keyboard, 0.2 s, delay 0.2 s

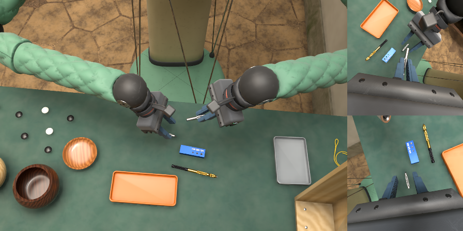R 9 1004 433, 48 87 -13, -25 0 -97, 40. L 97 890 421, -53 84 3, -25 -19 95, 8. Camera 1840, 2 90 43, 100 -2 0

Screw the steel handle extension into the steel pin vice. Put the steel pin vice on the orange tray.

R> a1 f5 x18 L> x8
